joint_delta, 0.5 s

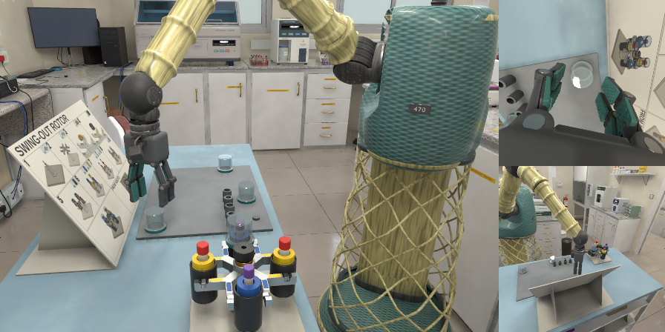R joints 134 25 -6 87 -17 -45 -17, 786 -524 99, 0 1 -100, 11 -99 -1, 63. Torso joints 679. Camera 1387 5 475, -84 -40 -37, -43 90 1

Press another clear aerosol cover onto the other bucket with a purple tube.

R493504504501492509506500
